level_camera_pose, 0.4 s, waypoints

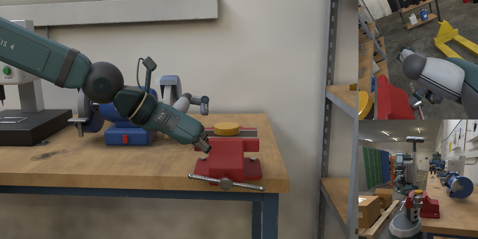R 40 227 720, 45 60 66, 69 23 -68, 0, tips 61 55 56, 17 48 125, 6 44 75. Camera 1245, -1 24 97, 100 4 0
R510557430545560566569523432000t500500500i500500500m500500500

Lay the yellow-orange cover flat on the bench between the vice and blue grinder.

R513548434532574560581511442000
